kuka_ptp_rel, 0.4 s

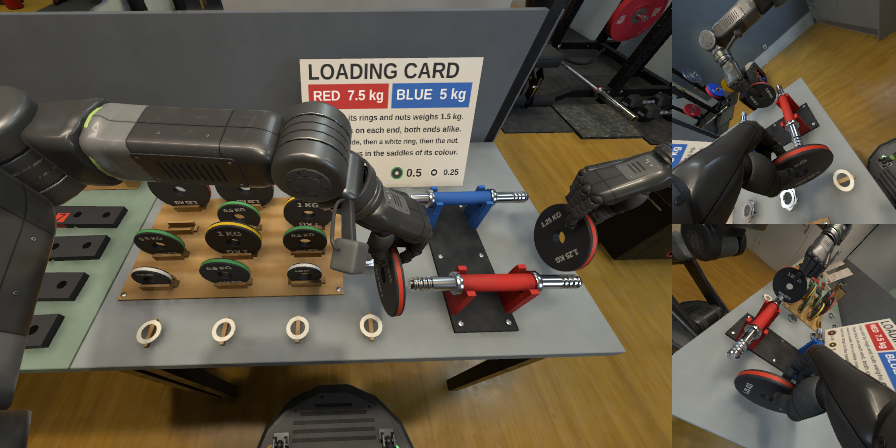R joints 91 79 -83 80 126 -91 -87, 409 -458 931, 0 0 -100, 3 100 0, 1, tips 15 36 124, 16 58 125, 6 44 65, -10 40 59, -21 40 53. L joints 101 19 -87 118 87 -56 17, 323 -97 965, 0 0 -100, -10 99 0, 1, tips 15 -36 124, 16 -58 125, 7 -46 63, -10 -43 56, -22 -42 51. Torso joints 242. Base. Head -2 47. Camera 117 -7 1322, 61 -2 -79, -3 -100 0

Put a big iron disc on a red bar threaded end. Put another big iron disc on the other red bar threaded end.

R: PTP_REL {A1 -1.78, A2 10.67, A3 1.11, A4 10.55, A5 1.37, A6 -0.37, A7 -1.26}
R: GRIP(0.3)
R: SET_middle({middle_x 0.1, middle_y 1.1, middle_z -2.7})
R: SET_ring({ring_x -0.9, ring_y 0.8, ring_z -0.7})
R: SET_little({little_x -0.4, little_y 1.0, little_z -1.3})
L: PTP_REL {A1 -4.04, A2 -3.73, A3 -2.22, A4 -3.78, A5 -1.33, A6 2.19, A7 -5.98}
L: GRIP(0.0)
